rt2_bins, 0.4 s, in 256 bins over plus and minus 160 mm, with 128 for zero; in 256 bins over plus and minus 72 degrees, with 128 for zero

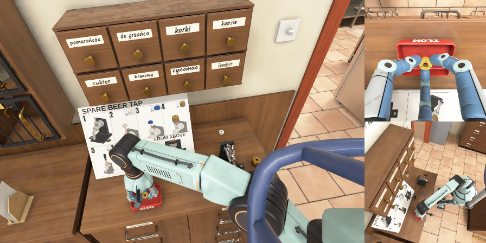R 455 397 54, 0 0 -100, 65 76 0, 18, tips 0 -17 146, 15 9 146, -15 9 146. Base. Camera 66 345 746, 69 -20 -69, -33 -94 -6

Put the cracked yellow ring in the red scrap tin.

0 127 129 105 128 128 128 248 128 128 128 128 128 128 128 128 128 128 128 128
